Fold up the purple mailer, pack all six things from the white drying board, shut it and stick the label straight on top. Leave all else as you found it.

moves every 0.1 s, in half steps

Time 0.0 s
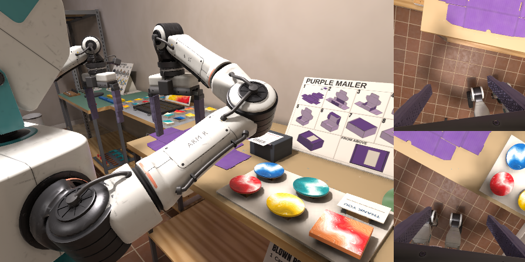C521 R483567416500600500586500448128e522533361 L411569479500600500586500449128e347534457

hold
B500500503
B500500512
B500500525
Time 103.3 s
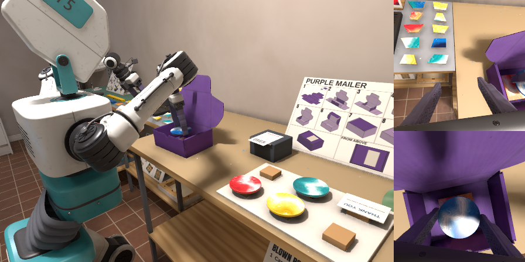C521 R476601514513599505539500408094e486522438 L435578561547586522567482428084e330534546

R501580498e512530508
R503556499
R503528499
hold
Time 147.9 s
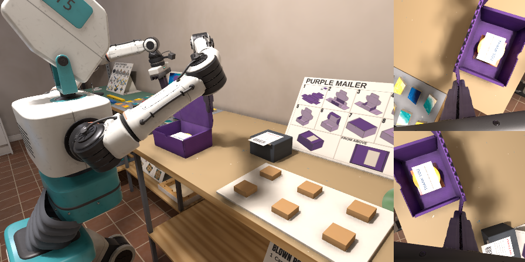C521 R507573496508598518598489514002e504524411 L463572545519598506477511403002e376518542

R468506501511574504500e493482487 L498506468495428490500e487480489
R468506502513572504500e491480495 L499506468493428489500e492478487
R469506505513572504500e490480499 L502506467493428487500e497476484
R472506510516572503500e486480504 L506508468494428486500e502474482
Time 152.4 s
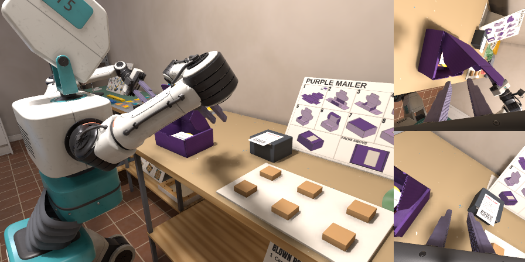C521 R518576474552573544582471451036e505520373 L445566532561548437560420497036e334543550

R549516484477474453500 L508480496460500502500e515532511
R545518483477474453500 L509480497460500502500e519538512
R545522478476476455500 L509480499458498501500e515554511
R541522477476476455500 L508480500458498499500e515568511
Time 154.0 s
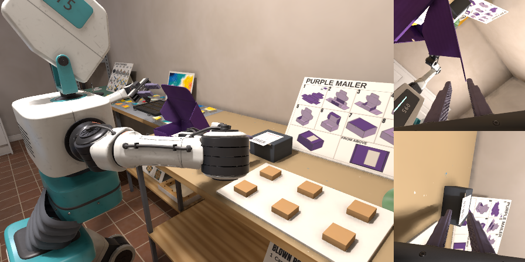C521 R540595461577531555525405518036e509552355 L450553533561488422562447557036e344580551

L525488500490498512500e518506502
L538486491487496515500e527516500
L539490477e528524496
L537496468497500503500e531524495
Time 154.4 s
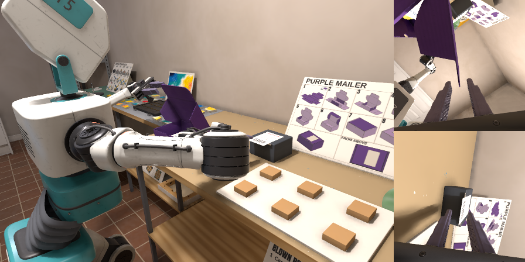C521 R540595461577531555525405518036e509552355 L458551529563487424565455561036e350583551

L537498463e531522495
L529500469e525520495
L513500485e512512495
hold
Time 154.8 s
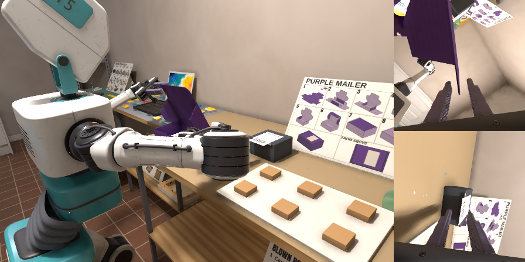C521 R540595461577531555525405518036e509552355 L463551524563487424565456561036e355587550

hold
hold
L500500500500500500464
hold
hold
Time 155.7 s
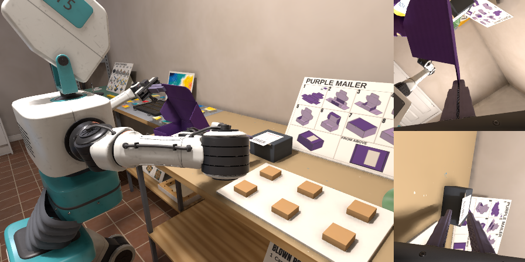C521 R540595461577531555525405518036e509551355 L462551524563487423566456561002e355587550

L484518484529498469500e510546480
R500500500 L476530478544500453500e510552476
L476534476550500447500
L477538478551500445500
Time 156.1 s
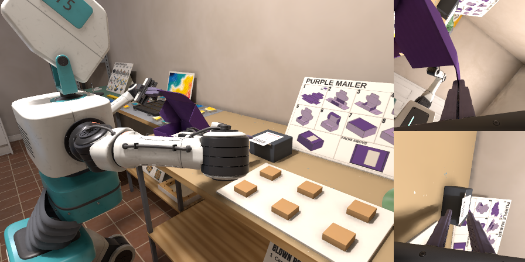C521 R540595461577531555525405518036e509552355 L458555520560491421546423544002e356596546

L481540481551500445500
L484540484551500445500
L486538485551500445500
L487540488550500447500
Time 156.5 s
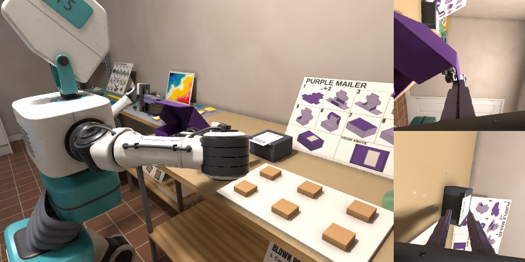C521 R540595461577531555525405518036e509552355 L454564516558498419509401509002e355602542

L490540491550500447500
L494540494551500445500
L497538497551502445500
L500536500550502447500e500518485
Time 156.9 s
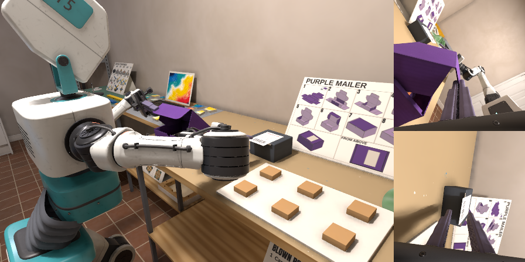C521 R540595461577531555525405518036e509552355 L452573515559506419470409471002e356607538

L502536501550500447500
L500522500532500466500
L497494497491500510500
L495472494460500542500
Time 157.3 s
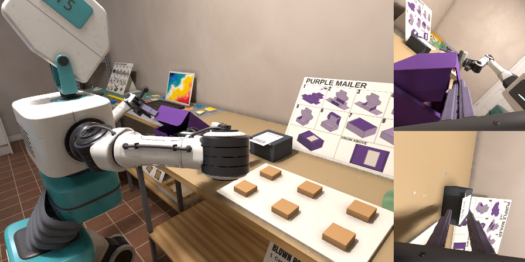C521 R540595461577531555525405518036e509552355 L452578515561509421451426454002e355609536

L495464496448500551500
L498462499448500553500
L501458503448502553500
L502466501457502543500
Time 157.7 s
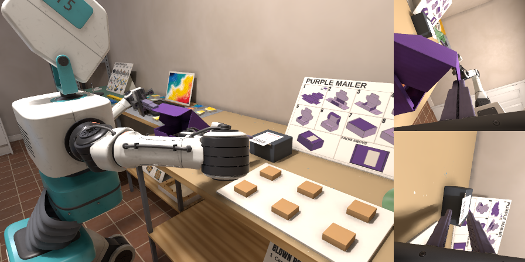C521 R540595461577531555525405518036e509552355 L452569514558502419492401492002e354605540

L500482500479500521500
hold
hold
hold
L500500500499500497540
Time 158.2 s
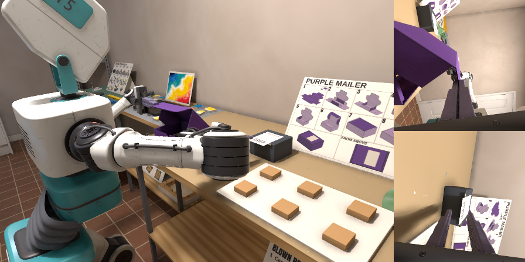C521 R540595461577531555525405518036e509552355 L452567514558500419502400502002e354603541

L500500500499500497540
L500500500500500500540
L500500500500500500540
L500500500501500498540
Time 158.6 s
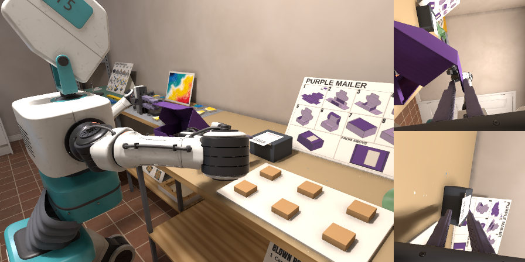C521 R540595461577531555525405518036e509552355 L452567514558500419502400502029e354604541

L500500500500500500540
L500500500500500500532
hold
hold
hold
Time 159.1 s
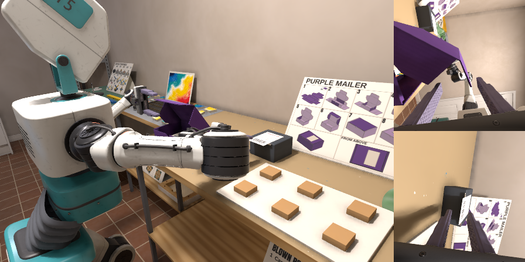C521 R540595461577531555525405518036e509552355 L452567514558499419502400502080e354604541

L501498498493494510500
L501492496477478535500
L502486494467466552500e415462511
L502484494463462558500e411440516
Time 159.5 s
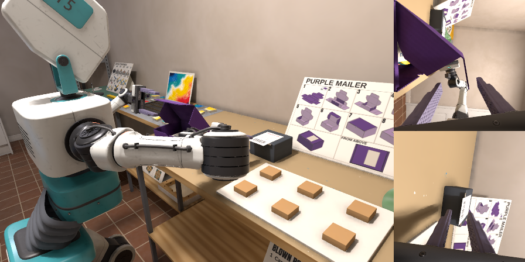C521 R540595461577531555525405518036e509552355 L452565514569503428523404518080e343600542

L502486494461468559500e429428520
L500486494457480558500
L500482494450488558500
L500480494446496559500
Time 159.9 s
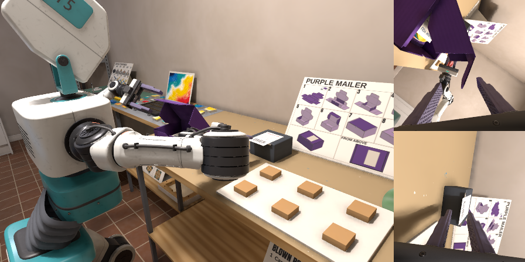C521 R540595461577531555525405518036e509552355 L453561512577515438555435552080e334585547

L503480499447500557500
L513484506447500557500
L521488513447500557500
L528490517445500556500
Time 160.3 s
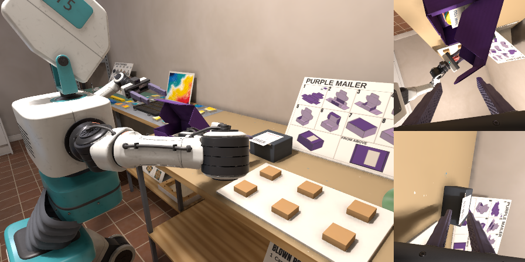C521 R540595461577531555525405518036e509552355 L455558513570520431572482567080e343579551

L526494517457500545500
L514498509478500523500
hold
L498500499
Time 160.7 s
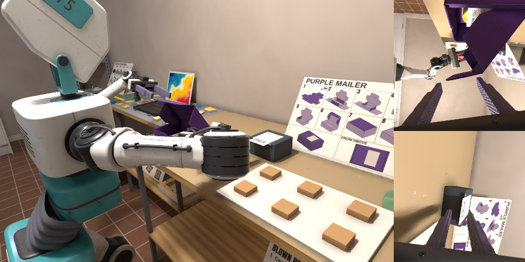C521 R540595461577531555525405518036e509552355 L459557515564520426572519567080e350578552

hold
L506506506496498505500
L522518517487498515500
L530528524481500519500
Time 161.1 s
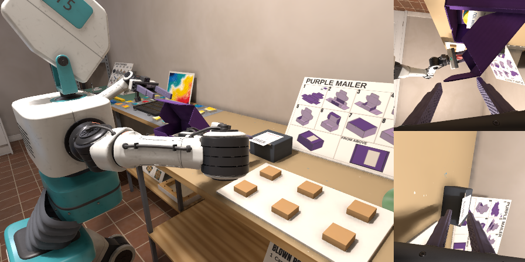C521 R540595461577531555525405518036e509552355 L461559517564520426570525567080e352579553

L528532524484500516500
L519534514
L505540504509498492500
L497544497519498479500
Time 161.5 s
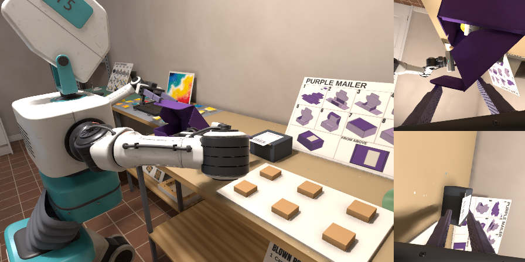C521 R540595461577531555525405518036e509552355 L465566520563519425569531565080e355582552

L494544494525500474500
L495546496527500475500
L500548500524500476500
L501546503524498478500
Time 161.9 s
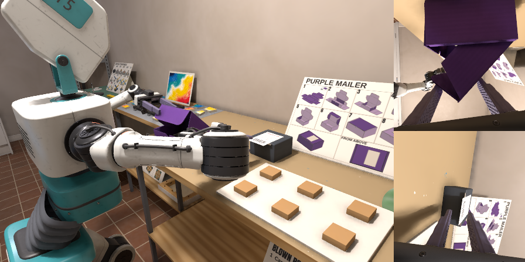C521 R540595461577531555525405518036e509552355 L463576519567520428572505569080e350587550

L500546500524498476500
L495544494527500473500
L489542488530500470500e467516485
L487532488521500481500
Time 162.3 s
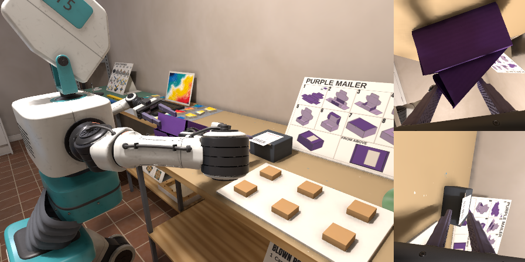C521 R540595461577531555525405518036e509552355 L462585518571519432570477567081e343592546

L488518490496500505500
L490510491480500523500
L490514491474500530500
L492518493474502530500
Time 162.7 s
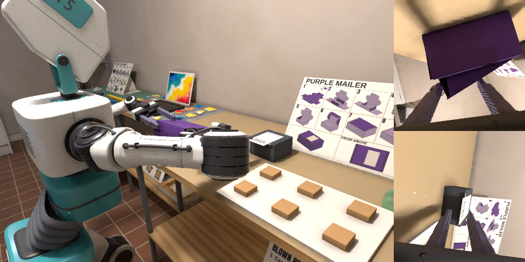C521 R540595461577531555525405518036e509552355 L460588516570520431571490570081e342591546

L495526496475502528500
L499516497480500523500
L498482499489500513500
L500454500
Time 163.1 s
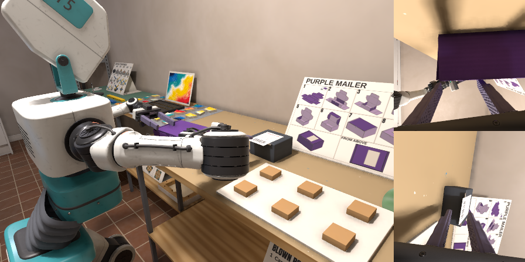C521 R540595461577531555525405518036e509552355 L460589515566520428572511569080e343590547

L500442500
L500454500
L500476500
hold
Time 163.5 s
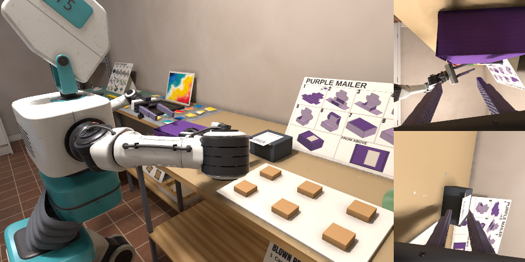C521 R540595461577531555525405518036e509552355 L460580515566521428572511569080e344587549

hold
R517502512
R535506522
R542508526
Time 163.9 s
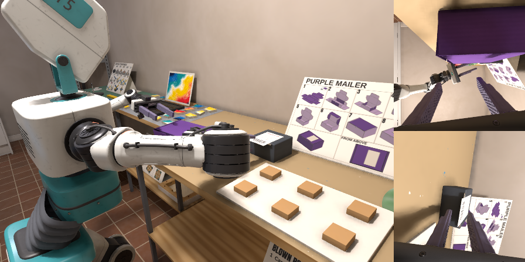C521 R543595463577531555525405518036e510551357 L460580515566520428572511569080e344587549

R538506525
R522502515
R507500504
hold
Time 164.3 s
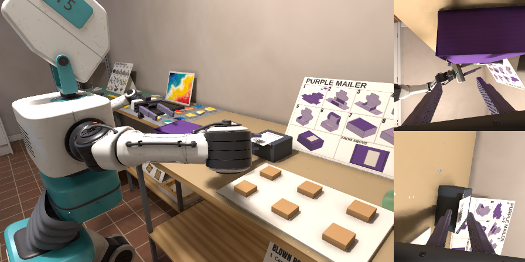C521 R550596467577531555525405518036e511551360 L460580515566520428572511569080e344587549

hold
R500500500500500500464 L500500500500500500460
L500500500500500500460
L500500500500500500460
L500500500500500500460
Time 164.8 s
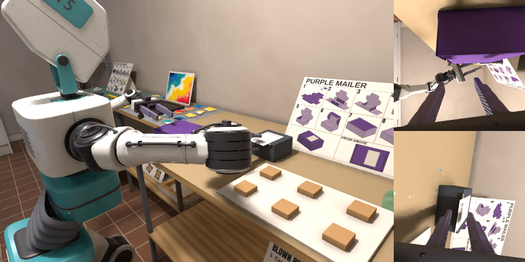C521 R550596467577531555525405518026e511551360 L460580515566520428572511569057e344587549

L500500500500500500469
hold
R499510497
R495488496
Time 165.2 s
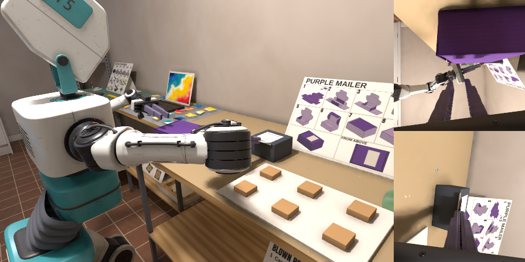C521 R550595467578529556524404517000e511551360 L460580515566520428572511569026e344587549

R493458496
R489424494496500505500
R488412498493500508500e488456486 L501498503504504499500
R481426509493498510500 L506496508517514499500
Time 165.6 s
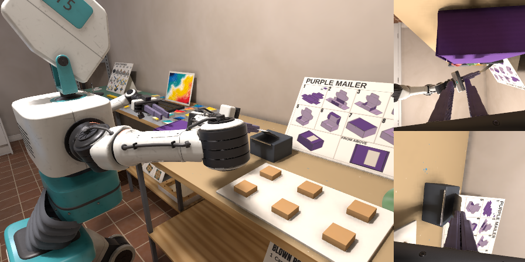C521 R548581466576534555528406520000e508545356 L460580515565521427573510568026e345587549

R468444521493496508500 L508494513528524498500
R461466530493494508500 L514494517537532497500
R453482536493494508500 L515494519543536497500
R453490536494494506500 L514492521545536497500
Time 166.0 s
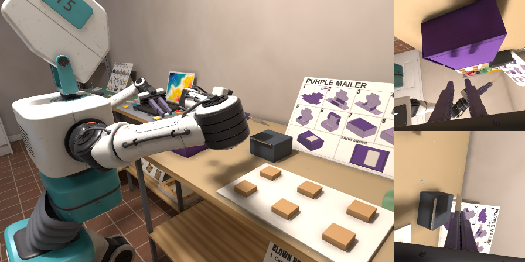C521 R539572472572542555533409526000e509537362 L462578519549540422586492550026e363581552

R453492536496492505500 L514492521545536497500
R453494536496492505500e501472542 L516492522543536497500
R451498537496494507500e501466544 L516492522543536497500
R446498538496494505500e500470548 L516494522545536497500
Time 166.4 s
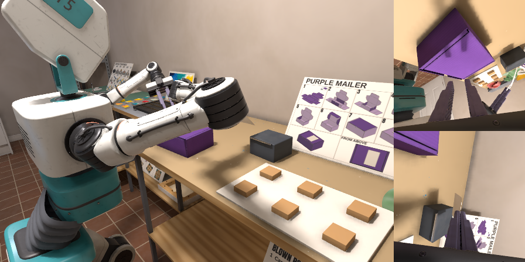C521 R529571481567547557536412531000e510531372 L466576524528564428596478519026e383567551

R442498538497492503500e499474550 L519494521545536497500e563422480
R434500538499494502500e497474558 L522494515545536495500e549412478
R425502539502496501500e495474570 L524496512544536495500e544420474
R410506541506496495500e489474589 L526500504541534496500e544438468
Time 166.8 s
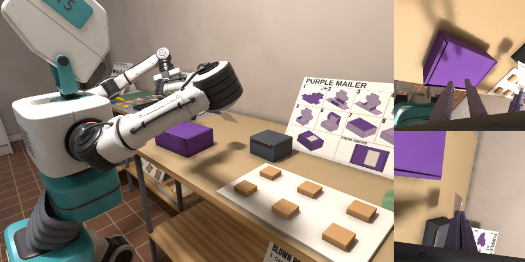C521 R514571489564549560535413533000e509525385 L470575527513584447595475483026e395550546

R401512542507496492500e480476609 L529502494539532496500e540446466
R395516540509498490500e469482625 L532504485537528497500e535458467
R396516539512500489500e458488634 L534506479535526496500
R409518536509500490500e451498623 L537508476537530497500
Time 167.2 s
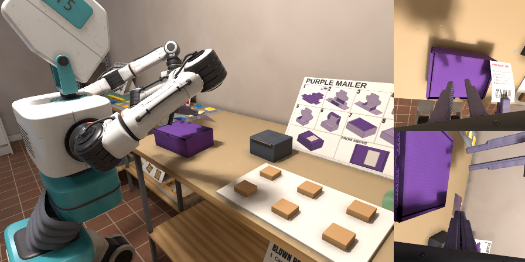C521 R491574498566539564528408527000e502521412 L477576525505596471587482455026e404540538

R427518534509498492500e449506601 L540508473541534496500
R436518530509498492500 L545506470544536495500
R443518528506500494500 L543504471539534496500
R467512517503500497500 L526502483524520497500
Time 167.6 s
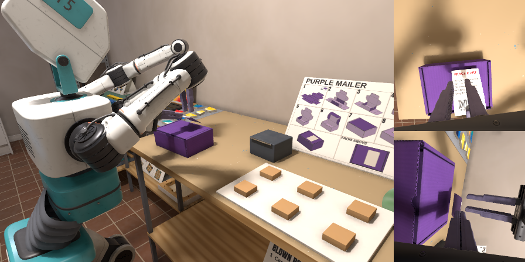C521 R478577504568532566523405522000e491523433 L485577519504600497573495432026e413535528

R490504505
hold
hold
R500520500e487494508 L500520500
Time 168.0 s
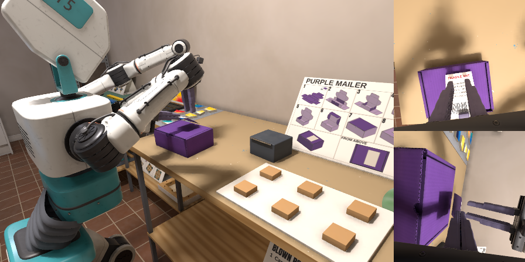C521 R475578506568531566522405521000e490524434 L487578518505600504570500428026e414535527

R496540499e474494521 L500538500500502500500
R493546496e477506526 L499544502
R490544491e483518526 L500540500
R491538489e478510523 L500542500
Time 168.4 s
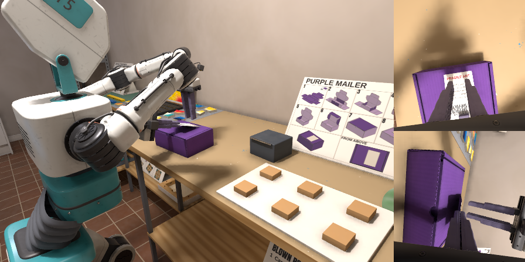C521 R474588505568530567522405521000e486524440 L487586518505600504569500428026e413539530

R492530491e473496519 L500544500
R495516496e482494511 L499544497
L500538500
L500522500
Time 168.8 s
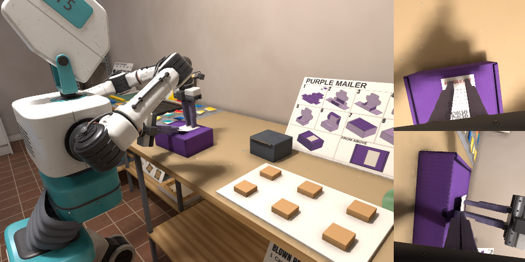C521 R473592504568531566522405521000e483524442 L487595518505600504569500428026e413543532

hold
hold
hold
R498500499500502500514
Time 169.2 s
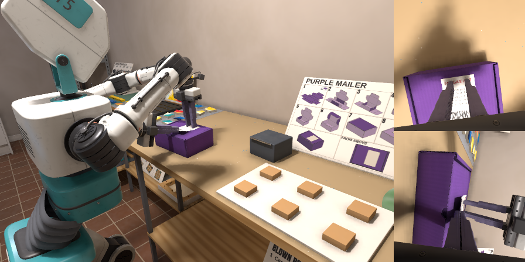C521 R473592504568531566522405521000e483524442 L487595518505600504569500428026e413544532

R498500499500502500510
hold
hold
hold
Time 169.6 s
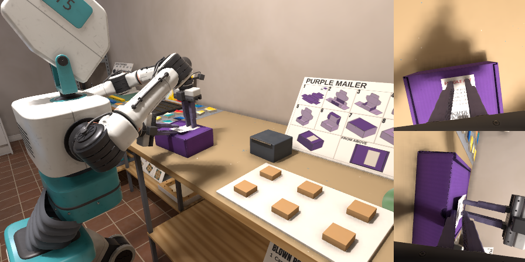C521 R472591504569530566522405521014e482524443 L487595518505600504569500428026e413544532

R500502500
R499498497494500506500
R491496489482500517500
R488492484475500526500 L500508500
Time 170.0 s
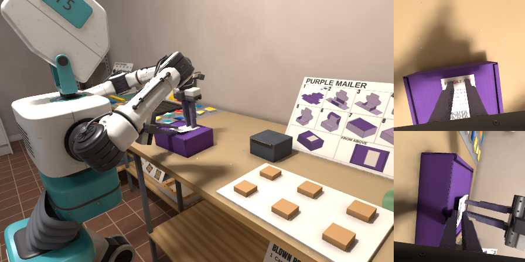C521 R471591502567539564528408527010e485522439 L487595518505600504569500428026e413544532

R491488482475500528500 L500502500
R500480479478500524500 L492490493
R513468473481500521500 L479474481
R522462469482500517500 L474484475
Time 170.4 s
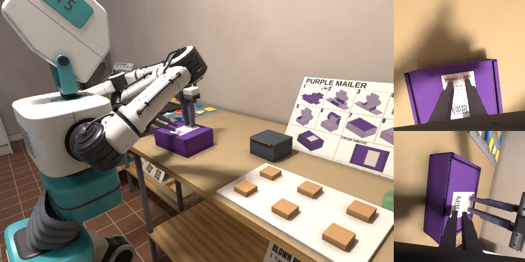C521 R471586497557561555544421542010e494519426 L485592516505600504569500428026e411543533

R524462470483500515500 L479522479
R532466470485500514500e529490427 L487530488
R549472465490500512500e534500418 L492496493
R559478458493500508500e535512415 L484484484
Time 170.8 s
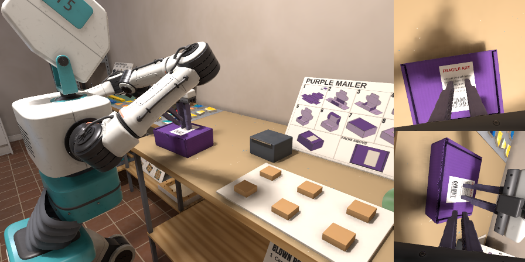C521 R479579490550572548552431550010e501517409 L482594512505600504569500428026e410544535

R562480457491500508500e530516417 L474488475e487488507
R561478460491500508500e525518422 L474508475
R558478462494502506500e518518428 L486524485
R556482461494502505500e512516435 L494518494
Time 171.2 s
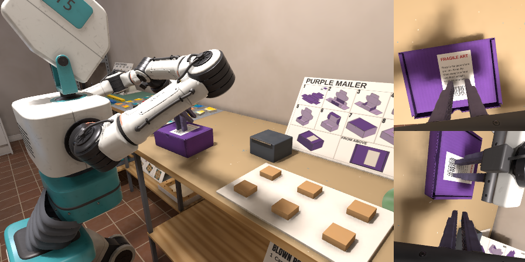C521 R492574481545578544556437554010e507521391 L477595508505600504569499428026e407544537

R552482462495500503500 L493490496
R550482461495500503500 L485484487
R548480461497502503500 L476488476
R547480462497502503500 L474506475
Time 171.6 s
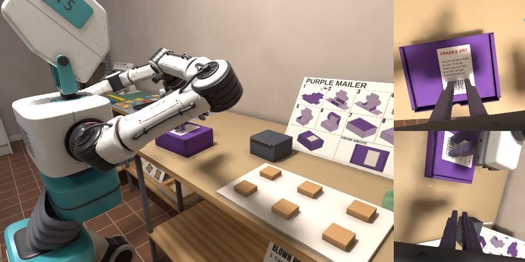C521 R503570472543580541558441556010e508526378 L474593505505600504569500428026e406543537

R545482464497500503500 L486524485
R536486473497500501500 L495526494
R517494486
L498514499
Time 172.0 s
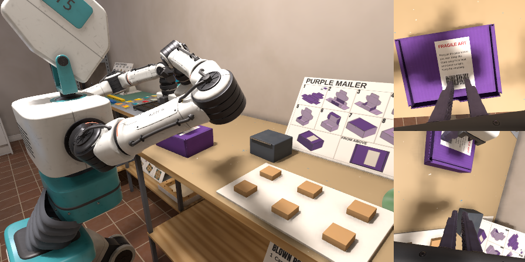C521 R510567466541582540559442557010e508529371 L472595503506600505569500428026e406544538

hold
hold
hold
R501500503500500500540 L495472503e497476497
L489432509500500500500e482442497
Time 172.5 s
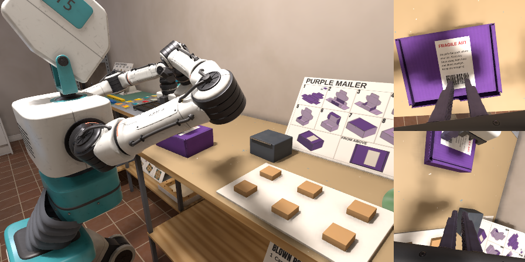C521 R511567466541582540559442557010e508529371 L471594503504600504569500428026e405542538

L471420531504500495500e458442512
L449438549506500494500e433454527
L437452560507500492500e416460534
L434460563509500492500e411476535
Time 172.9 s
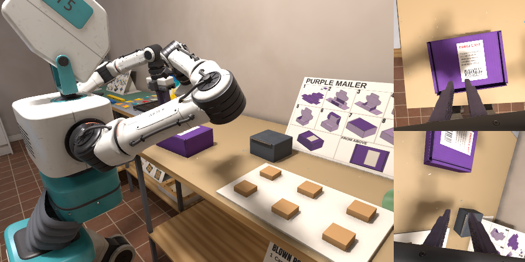C521 R511567466541582540559442557050e508529371 L462579513510599508569499428026e392531543

L433464565509500492500e415490532
L433464567509500492500e414498527
L431462566509498492500e412496521
L437466560508498494500e413486510
